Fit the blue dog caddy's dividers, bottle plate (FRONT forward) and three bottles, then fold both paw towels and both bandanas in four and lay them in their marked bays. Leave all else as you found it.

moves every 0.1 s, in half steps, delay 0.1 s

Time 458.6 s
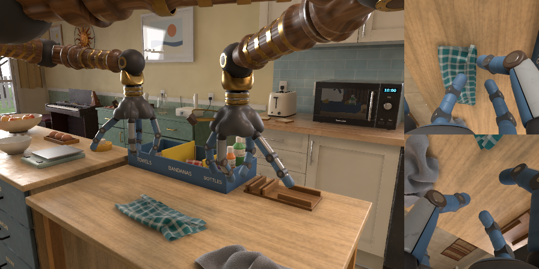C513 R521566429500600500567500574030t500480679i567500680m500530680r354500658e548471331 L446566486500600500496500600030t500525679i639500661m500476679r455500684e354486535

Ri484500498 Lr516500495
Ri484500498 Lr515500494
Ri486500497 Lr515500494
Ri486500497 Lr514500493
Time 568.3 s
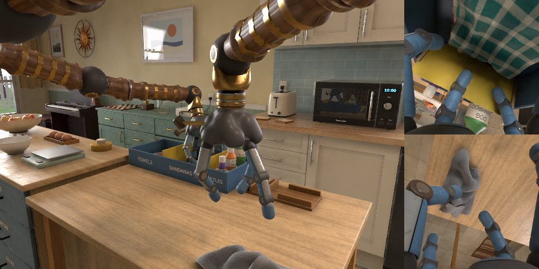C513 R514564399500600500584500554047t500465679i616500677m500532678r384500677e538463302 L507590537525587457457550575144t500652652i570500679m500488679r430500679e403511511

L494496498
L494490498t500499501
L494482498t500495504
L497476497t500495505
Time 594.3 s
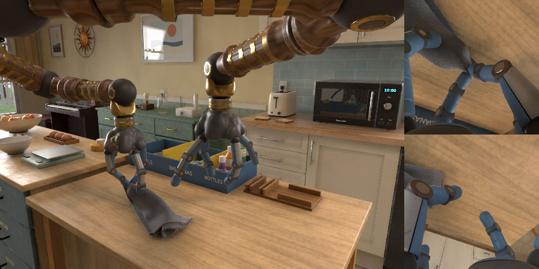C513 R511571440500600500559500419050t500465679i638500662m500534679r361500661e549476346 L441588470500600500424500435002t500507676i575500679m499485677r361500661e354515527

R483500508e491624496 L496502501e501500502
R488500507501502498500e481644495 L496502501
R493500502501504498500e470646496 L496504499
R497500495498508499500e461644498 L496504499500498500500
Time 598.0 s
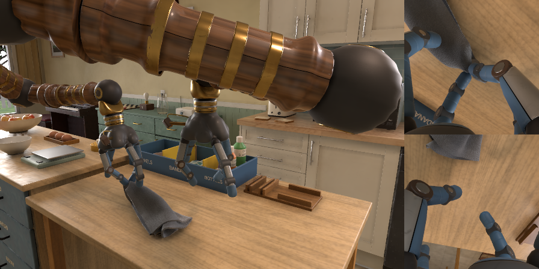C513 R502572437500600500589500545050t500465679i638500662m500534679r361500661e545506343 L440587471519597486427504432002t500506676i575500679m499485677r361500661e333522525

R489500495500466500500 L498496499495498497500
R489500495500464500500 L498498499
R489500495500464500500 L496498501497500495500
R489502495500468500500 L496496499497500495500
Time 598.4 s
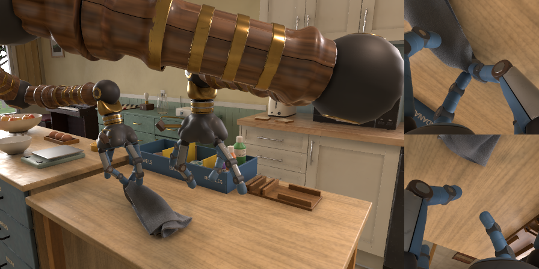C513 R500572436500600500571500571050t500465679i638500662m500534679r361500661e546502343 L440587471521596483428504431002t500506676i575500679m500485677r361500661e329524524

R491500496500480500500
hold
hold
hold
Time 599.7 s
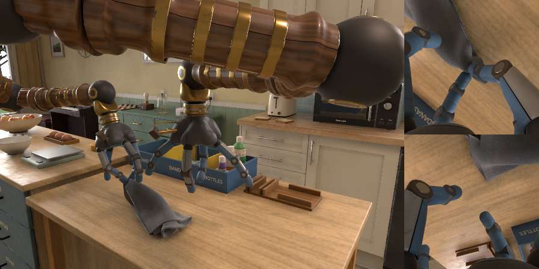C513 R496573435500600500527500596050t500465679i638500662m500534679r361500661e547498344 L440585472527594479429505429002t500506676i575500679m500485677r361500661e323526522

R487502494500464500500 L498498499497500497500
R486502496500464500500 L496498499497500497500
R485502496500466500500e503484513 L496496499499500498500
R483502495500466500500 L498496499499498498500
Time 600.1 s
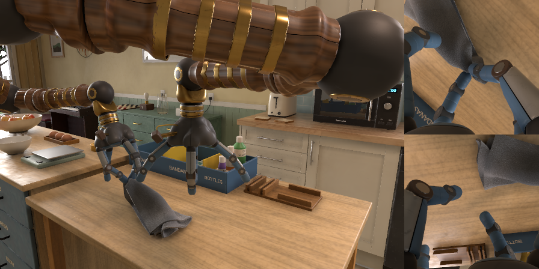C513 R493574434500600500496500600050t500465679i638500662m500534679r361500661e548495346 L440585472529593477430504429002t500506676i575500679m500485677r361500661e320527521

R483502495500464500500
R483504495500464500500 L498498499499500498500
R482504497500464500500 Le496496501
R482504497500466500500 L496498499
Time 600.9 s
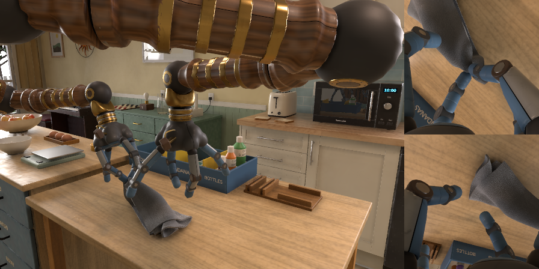C513 R486576433500600500444500583050t500465679i638500662m500534679r361500661e548491351 L440585472532591475430505429002t500506676i575500679m500485677r361500661e318527520

R484504498500466500500
R482504497500466500500 L498498499499500498500
R482504497500464500500e501484521 L498498499
R482504497500464500500e501484521
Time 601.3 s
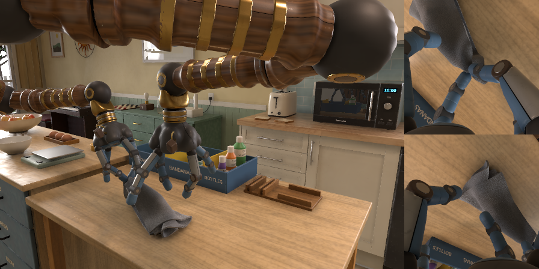C513 R483577433500600500426500567050t500465679i638500662m500534679r361500661e548490354 L440584472533591474431505428002t500506676i575500679m500485677r361500661e317528520

R482502497500464500500 L498498499499500498500
R482502497500466500500
R485502496500470500500
R486504496500474500500 L499498498498498499500
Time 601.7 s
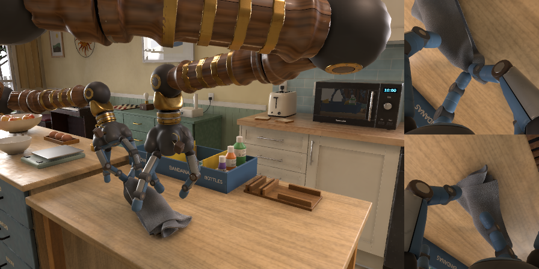C513 R479578432500600500409500542050t500465679i638500662m500534679r361500661e548487358 L440584472534590474431505428002t500506676i575500679m500485677r361500661e316528519

R490502497500480500500
R494500498500488500500 L498498499
hold
hold
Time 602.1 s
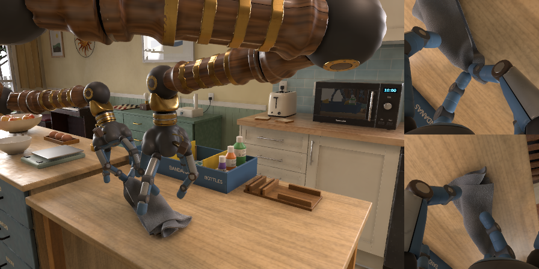C513 R477579432500600500404500530050t500465679i638500662m500534679r361500661e548486360 L440584472535590473431505427002t500506676i575500679m500485677r361500661e315529519

hold
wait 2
R499500498 L501498498
hold
hold
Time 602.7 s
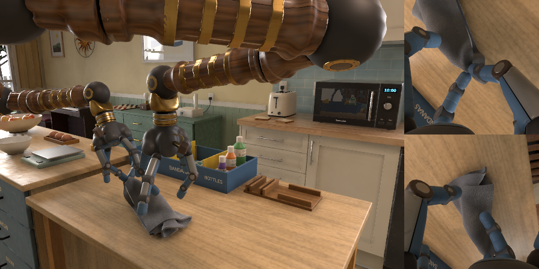C513 R477579432500600500405500530050t500465679i638500662m500534679r361500661e548487360 L440584472535590473431505427002t500506676i575500679m500485677r361500661e316529519

hold
Rt500508500m500493500
hold
hold
hold
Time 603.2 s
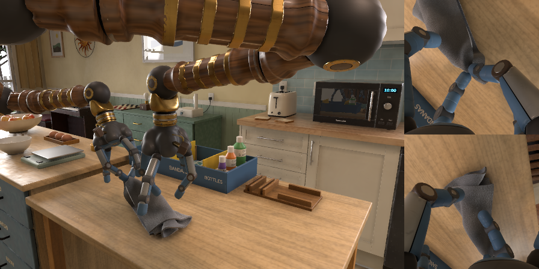C513 R477579432500600500405500530036t500473679i638500662m500528679r361500661e548487360 L440584472535590473431505427002t500506676i575500679m500485677r361500661e316529519

hold
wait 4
R496502499
R492508500
R487514501
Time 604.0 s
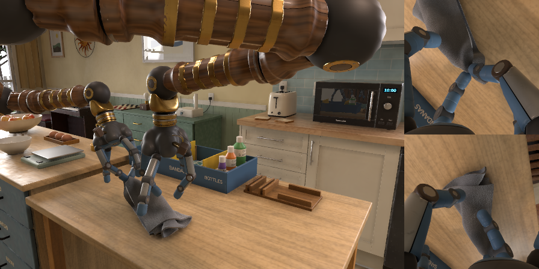C513 R477580432500600500405500530035t500473679i638500662m500527679r361500661e548487360 L440584472535590473431505427002t500506676i575500679m500485677r361500661e316529519

R484520500
R477526500
R475530502500502500500
R475532502
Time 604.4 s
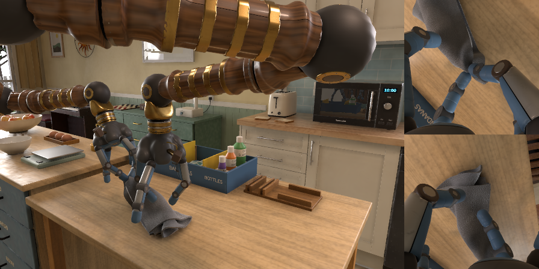C513 R472585433500600500405500530035t500473679i638500662m500527679r361500661e547493364 L440584472535590473431505427002t500506676i575500679m500485677r361500661e316529519

R475532502
R479528501
R486524498500502500500
R492520500
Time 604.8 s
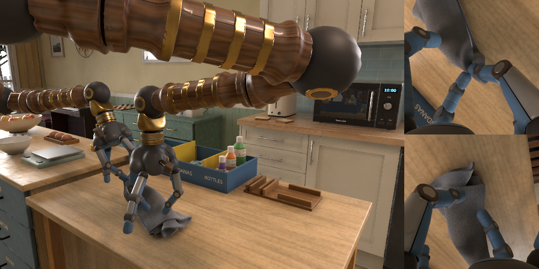C513 R468592433500600500405500531035t500473679i638500662m500527679r361500661e545498368 L440584472535590473431505427002t500506676i575500679m500485677r361500661e316529519

R496520499
R499518498
R499516498
R497516497
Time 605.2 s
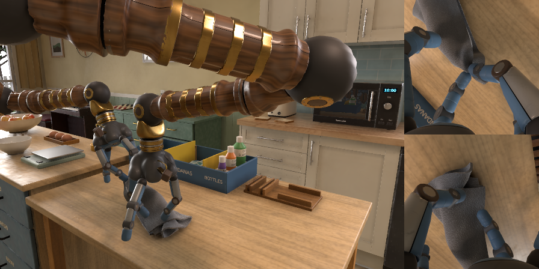C513 R468596433500600499405500531035t500473679i638500662m500527679r361500661e545501368 L440584472535590473431505427002t500506676i575500679m500485677r361500661e316529519

R496516499
R498516499
R500514500
R501508498
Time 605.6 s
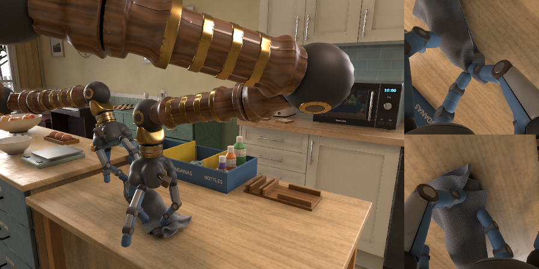C513 R467600433500600500405500531034t500474679i638500662m500527679r361500661e544504369 L440584472535590473431505427002t500506676i575500679m500485677r361500661e316529519

R499506498t500499500
Re501496502
hold
hold
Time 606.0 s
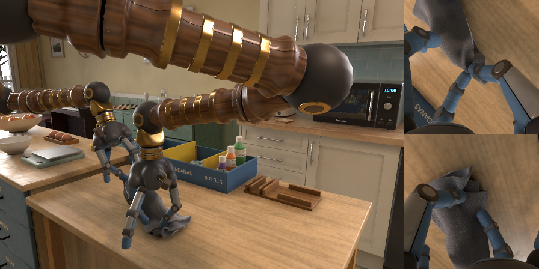C513 R467601433500600500405500531034t500474678i638500662m500527679r361500661e544503369 L440584472535590473431505427002t500506676i575500679m500485677r361500661e316528519

hold
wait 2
R499502498499500496500
R498502499498500493500
R498504499498500493500
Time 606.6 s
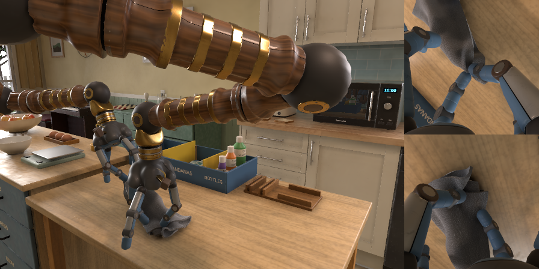C513 R467601433503600499405503531034t500474678i638500662m500527679r361500661e544503372 L440584472535590473431505427002t500506676i575500679m500485677r361500661e315528519

R498504499498500493500
R498504499498500491500
R498504499498500493500
R498502499497500495500
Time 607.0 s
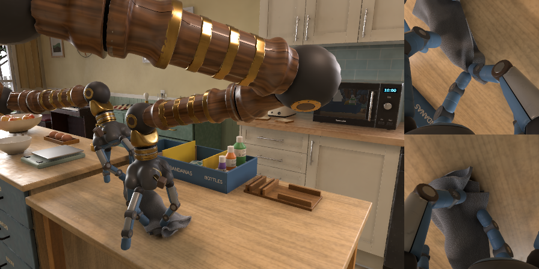C513 R467601433508600497405509531033t500474678i638500662m500527679r361500661e542504377 L440584472535590473431505427002t500506676i575500679m500485677r361500661e316528519

hold
hold
R501502498
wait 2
Rt500511500m500493500
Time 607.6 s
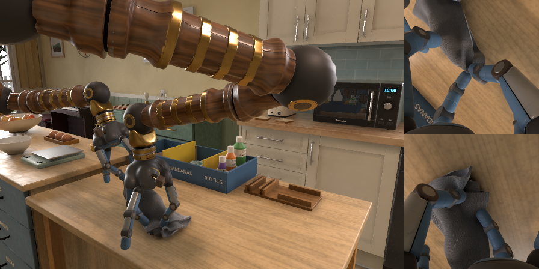C513 R467601434509599496406510531033t500474678i638500662m500527679r361500661e542504378 L440584472535590473431505427002t500506676i575500679m500485677r361500661e316528519

Rt500512499m500492499
Rt500512499m500491498
Rt500516494m500489496
Rt500517493m500489496
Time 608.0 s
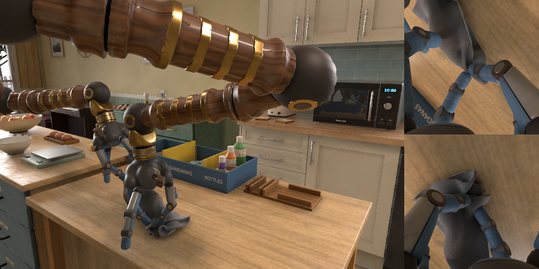C513 R467601434509599496406510531011t500488677i638500662m499519678r361500661e542504378 L440584472535590473431505427002t500506676i575500679m500485677r361500661e316529519

Rt500517492m501489496
Rm501489495
Rm501488494
hold
Rt500510493
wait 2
R499498498
R499494498
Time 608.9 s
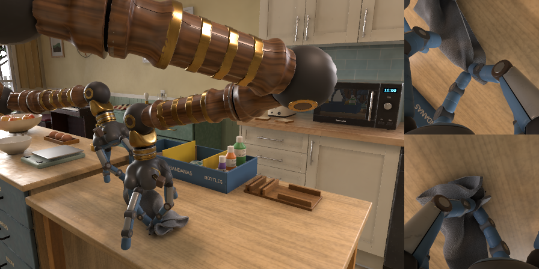C513 R467601434509599496406510531003t500495675i638500662m499518678r361500661e542504378 L440584472535590473431505427002t500506676i575500679m500485677r361500661e316528519

R501490498501500502500
R501484498
R501478496501500502500
R503476497501500504500
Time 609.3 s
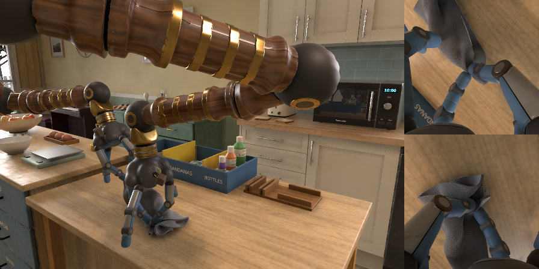C513 R467599434508600497405509531003t500495675i638500662m499518678r361500661e543502376 L440584472535590473431505427002t500506676i575500679m500485677r361500661e315528519

R503476497501500504500
R503474497501498504500
R505474497501498504500
R507476496501498502500
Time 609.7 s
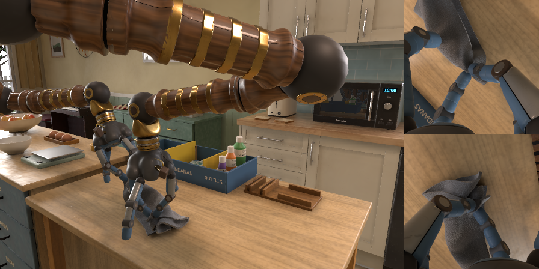C513 R468593433505600498405505531003t500495675i638500662m499518678r361500661e545498372 L440584472535590473431505427002t500506676i575500679m500485677r361500661e315528519

R508478494501496502500
R508478494501496504500
R508476494
R507476496501498502500
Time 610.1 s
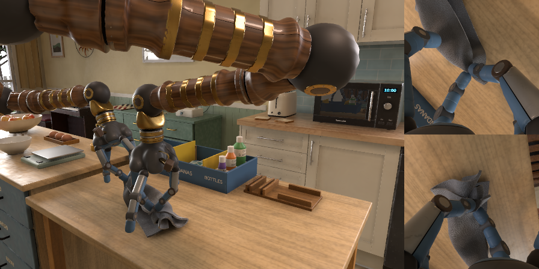C513 R470588432502600499404502529003t500495675i638500662m499518678r361500661e546495367 L440584472535590473431505427002t500506676i575500679m500485677r361500661e315528519

R507480496501496502500
R507482496501498502500
R505486497499498502500
R501492496
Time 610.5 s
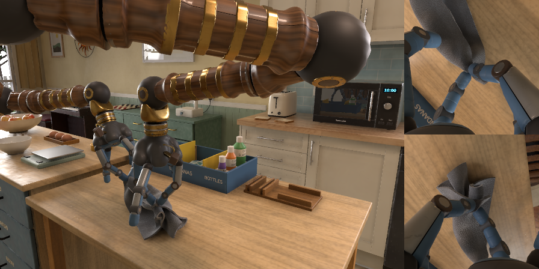C513 R472584432500600500404500527003t500496675i638500662m499518678r361500661e547492364 L440584472535590473431505427002t500506676i575500679m500485677r361500661e315528519

hold
hold
hold
hold
R502492499502498501500 L499492496501498502500
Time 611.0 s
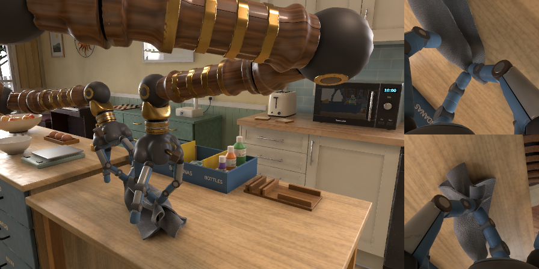C513 R472584432500600499404500526003t500496675i638500662m499518678r361500661e547492364 L440584472535590473431505427002t500506676i575500679m500485677r361500661e316528519

R504482499502496501500 L500482494503494505500
R509468496500494500500e506466493 L502468492504490509500
R512456495500490500500 L503454488505486514500
R518444496500488500500 L504444486504482518500
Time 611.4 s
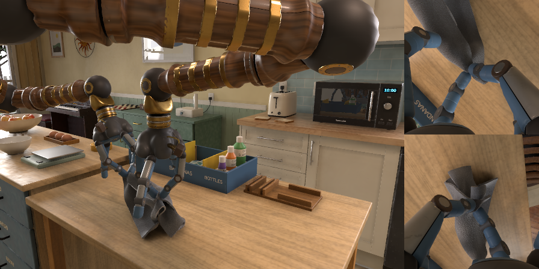C513 R474577431500600500402500521003t500496675i638500662m499518678r361500661e548485362 L440577471530593478437502423002t500506676i575500679m500485677r361500661e322525522

R519438497500486500500 L506438485505478520500e576454533
R519434497500486500500 L506434485507476520500e584446533
R520434495500486500500 L507434483507478520500e585444529
R518436494500486500500 L506434485506476518500
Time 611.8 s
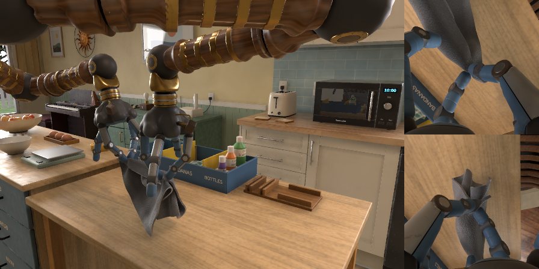C513 R478565431500600500401500512003t500496675i638500662m498518678r361500661e549477358 L441565468521597485450498414002t500506676i575500679m500485677r361500661e335517527

R518436496498486499500 L506434485506476516500
R518434496498488499500 L504436485505476514500
R518434496500488500500 L504434486505474514500e565438511
R516434494500488500500 L504434486507474514500e562406514
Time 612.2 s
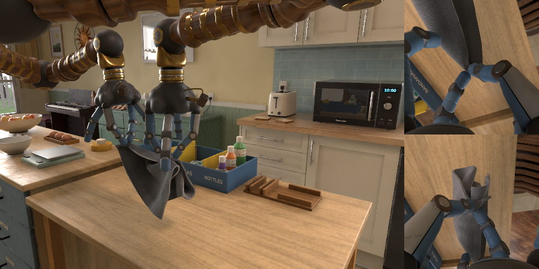C513 R483549430500600500400500501003t500496675i638500662m498518678r361500661e549465351 L442549465510599493470496405001t500506676i575500679m501485677r361500661e355502532

R516436496500488500500 L506436487507476512500e560400508
R516442496500488500500 L506442487505478512500e551422501
R513450497500490500500 L503450488503480511500e542426499
R509464498500494500500 L502464494502486507500e523432500
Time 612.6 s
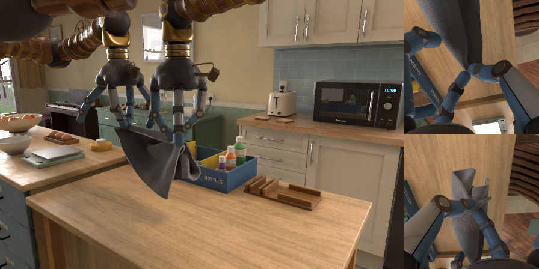C513 R486538429500600500400500493003t500496675i638500662m498518678r361500661e548459347 L444538463502600498485499401001t500506676i575500679m501485677r361500661e364487533

R502478499500496500500 L499478498501492502500e511450499
R498490499 L496490499e500478500
L496496501500500500500
R498498499498500499500
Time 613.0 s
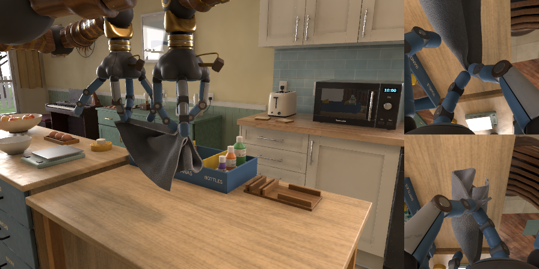C513 R488534429500600500400500490003t500496675i638500662m498518678r361500661e547456345 L444534462500600500491500400001t500506676i575500679m501485677r361500661e368475533

R498498499
hold
hold
hold
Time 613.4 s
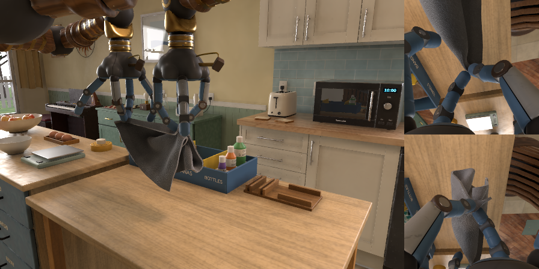C513 R488534429500600499400500490003t500496675i638500662m498518678r361500661e547456345 L444534463500600500491500400001t500506676i575500679m501485677r361500661e368475533

L496500499
hold
hold
hold
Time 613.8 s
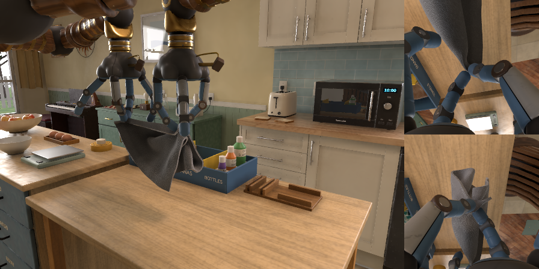C513 R488534429500600499400500490003t500496675i638500662m498518678r361500661e547456345 L444534463500600500491500400001t500506676i575500679m501485677r361500661e368475533

hold
hold
hold
hold
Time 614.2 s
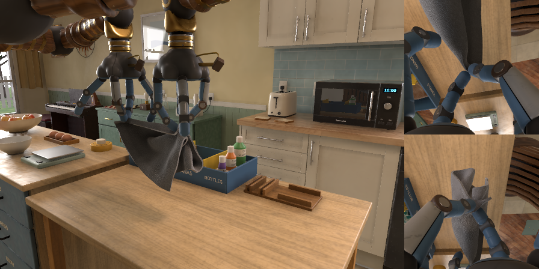C513 R488534429500600499400500490003t500496675i638500662m498518678r361500661e547456345 L444534462500600500491500400001t500506676i575500679m501485677r361500661e368475533

hold
hold
hold
hold
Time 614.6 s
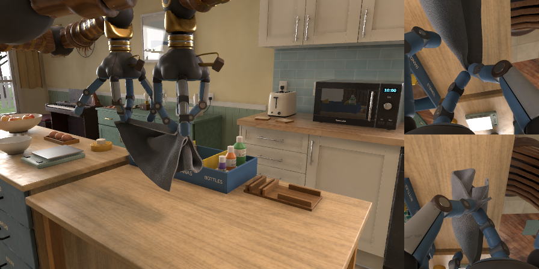C513 R488534429500600499400500490003t500496675i638500662m498518678r361500661e547456345 L444534463500600500491500400001t500506676i575500679m501485677r361500661e368475533

hold
Rt500492504m502502500
hold
hold
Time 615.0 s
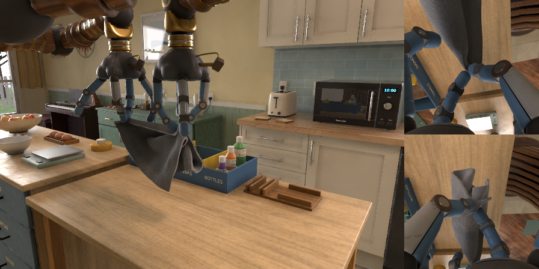C513 R488534429500600499400500490006t500493676i638500662m498519678r361500661e547456345 L444534463500600500491500400001t500506676i575500679m501485677r361500661e368475533

Rm501501501
hold
Lm499513493
hold
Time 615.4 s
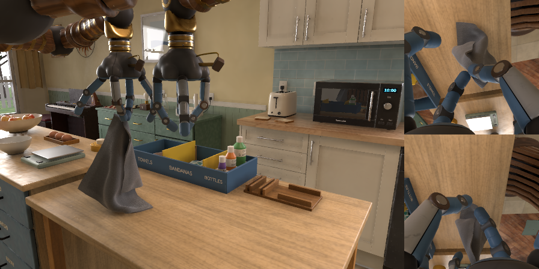C513 R488534429500600499400500490012t500488679i638500662m500520679r361500661e547456345 L444534463500600500491500400001t500505676i575500679m501485677r361500661e368475533

hold
hold
hold
hold
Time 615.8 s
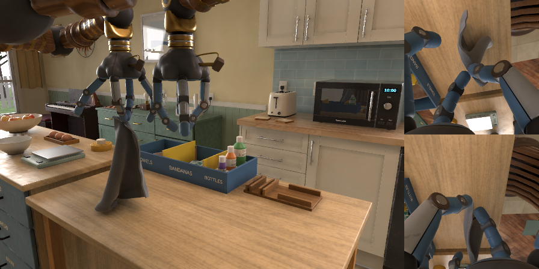C513 R488534429500600499400500490012t500488679i638500662m500520679r361500661e547456345 L444534463500600500491500400001t500505676i575500679m501485678r361500661e368475533

hold
R496498501
hold
hold
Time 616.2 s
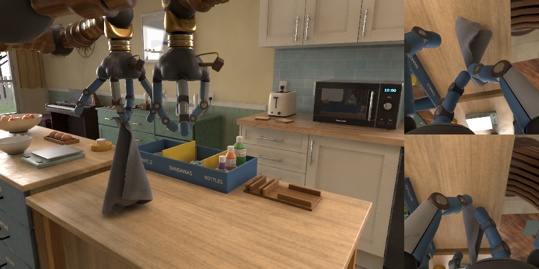C513 R488534430500600499400500490012t500488679i638500662m500520679r361500661e547456345 L444534463500600500491500400001t500505676i575500679m501485678r361500661e368475533

hold
hold
hold
hold
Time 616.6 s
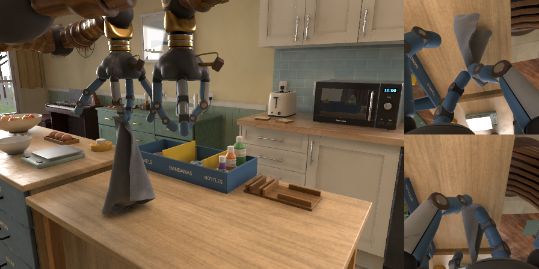C513 R488534430500600499400500490012t500488679i638500662m500520679r361500661e547456345 L444534463500600500491500400001t500505676i575500679m501485678r361500661e368475533

hold
hold
hold
hold
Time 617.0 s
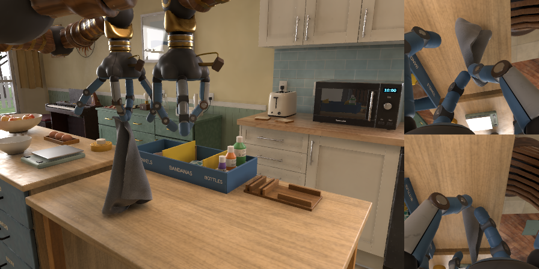C513 R488534430500600499400500490012t500488679i638500662m500520679r361500661e547456345 L444534463500600500491500400001t500505676i575500679m501485678r361500661e368475533

hold
hold
hold
hold
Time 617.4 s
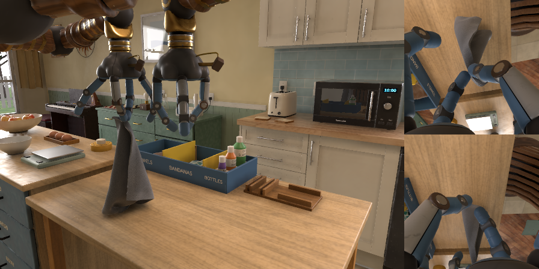C513 R488534430500600499400500490012t500488679i638500662m500520679r361500661e547456345 L444534463500600500491500400001t500505676i575500679m501485678r361500661e368475533

hold
hold
hold
hold
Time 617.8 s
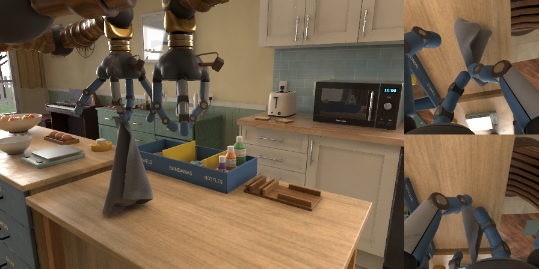C513 R488534430500600499400500490012t500488679i638500662m500520679r361500661e547456345 L444534463500600500491500400001t500505676i575500679m501485678r361500661e368475533

hold
hold
hold
hold
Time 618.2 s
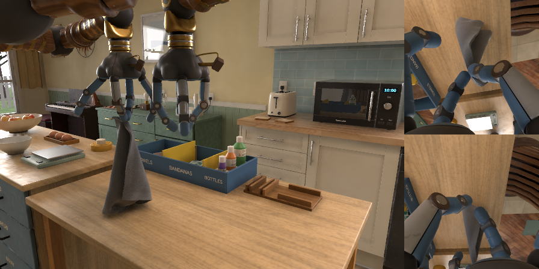C513 R488534430500600499400500490012t500488679i638500662m500520679r361500661e547456345 L444534463500600500491500400001t500505676i575500679m501485678r361500661e368475533

hold
hold
hold
hold
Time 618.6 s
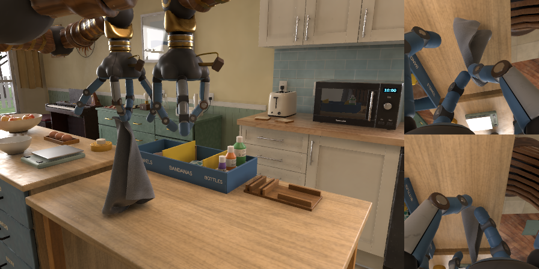C513 R488534430500600499400500490012t500488679i638500662m500520679r361500661e547456345 L444534463500600500491500400001t500505676i575500679m501485678r361500661e368475533

hold
hold
hold
hold
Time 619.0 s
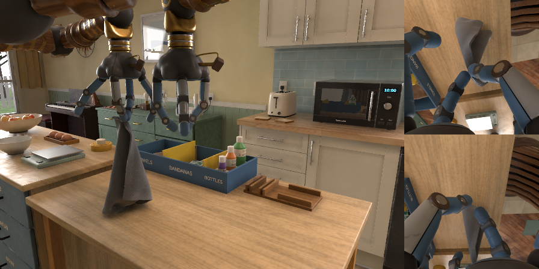C513 R488534430500600499400500490012t500488679i638500662m500520679r361500661e547456345 L444534463500600500491500400001t500505676i575500679m501485678r361500661e368475533

hold
hold
hold
hold
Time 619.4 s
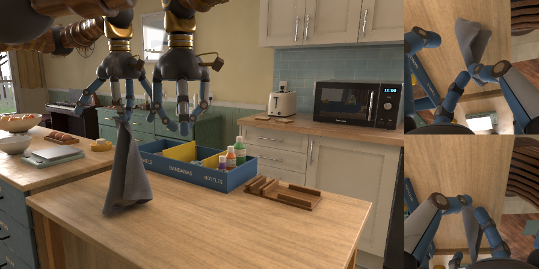C513 R488534430500600499400500490012t500488679i638500662m500520679r361500661e547456345 L444534463500600500491500400001t500505676i575500679m501485678r361500661e368475533

hold
hold
hold
hold
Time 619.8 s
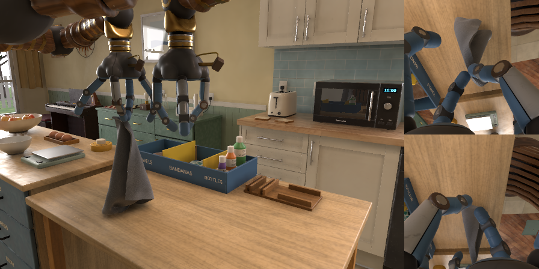C513 R488534430500600499400500490012t500488679i638500662m500520679r361500661e547456345 L444534463500600500491500400001t500505676i575500679m501485678r361500661e368475533

hold
hold
hold
hold
